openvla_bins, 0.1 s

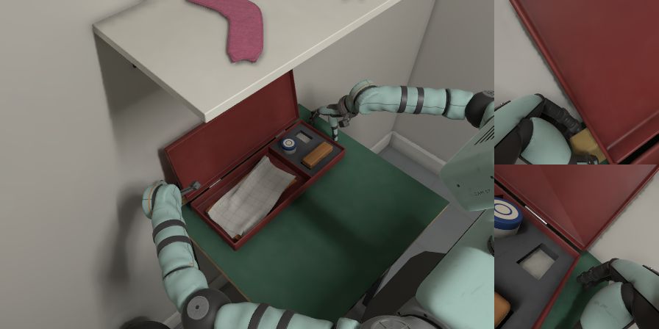R 233 -103 1241, -6 70 71, -66 -56 50, 81, tips 13 -10 103, 18 89 104, 3 89 105. L -192 94 1090, 29 42 86, 67 55 -49, 21, tips 12 -21 104, 17 -54 106, 4 -55 105. Base. Camera 919, -4 -64 -77

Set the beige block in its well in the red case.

128 128 128 128 128 128 255 128 128 128 128 128 128 128 128 128 124 130 124 128 128 128 20 128 128 128 128 128 128 128 128 128 128 128 128
